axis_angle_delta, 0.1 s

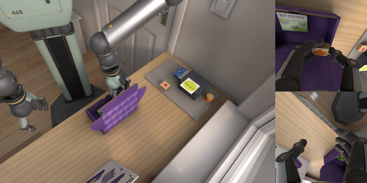R 446 -97 952, -1 0 -100, -94 35 1, 72, tips 0 -46 145, 23 44 147, 0 44 147, -23 44 147. L 398 264 898, 12 20 -97, -46 88 12, 37, tips 0 27 145, 23 -2 144, 0 -28 147, -23 -25 146. Base. Camera 855 148 1608, -52 22 -83, 32 94 5

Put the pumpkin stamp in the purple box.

right position: 0.0 0.0 0.0; gripper: 7.3; thumb: 0.0 -0.1 0.0; index: 0.0 0.0 0.0; middle: 0.0 0.0 0.0; ring: 0.0 0.0 0.0
left position: 2.8 -4.3 -0.8; rotation: -0.48 -0.86 -0.16 6.3; gripper: 2.2; thumb: 0.0 -0.9 -0.2; index: 0.0 0.0 0.0; middle: 0.0 1.0 -0.2; ring: 0.0 0.5 -0.1
base: 0.0 0.0 0.0
